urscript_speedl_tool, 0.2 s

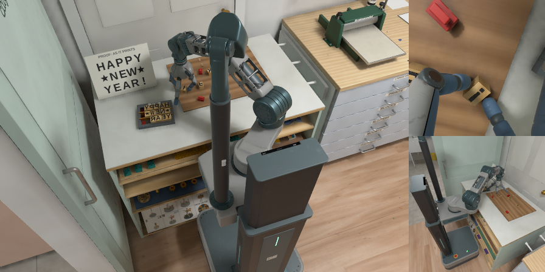R -156 1172 1238, 0 100 0, -97 0 25, 30, tips 0 -25 158, 124 0 138, 0 24 157, -123 0 139. Base. Camera 1206, -4 78 62, 100 5 0

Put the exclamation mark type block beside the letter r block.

speedl(in_tool([0.000, 0.000, 0.000, 0.00, 0.00, 0.00]), a=5)
rq_move(211)
set_thumb([0.000, 0.015, 0.000])
set_index([0.000, 0.000, 0.000])
set_middle([0.000, -0.013, 0.001])
set_ring([0.000, 0.000, 0.000])
set_base([0.000, 0.000, 0.00])
